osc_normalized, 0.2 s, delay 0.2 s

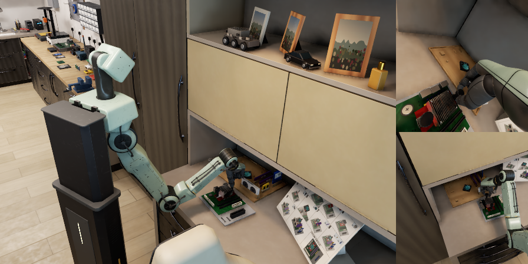R 573 -263 91, 0 0 -100, 100 7 0, 5, tips 15 38 149, 26 72 151, 8 53 84, -14 50 74. Base. Camera -702 -895 1148, 73 49 -47, 56 -83 1

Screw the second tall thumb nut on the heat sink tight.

[0.000, 0.000, 0.000, 0.000, 0.000, 0.000, 0.88, -0.023, -0.126, 0.029, -0.018, 0.124, 0.035, 0.000, 0.000, 0.007, 0.000, 0.000, 0.000, 0.000, 0.000, 0.000]
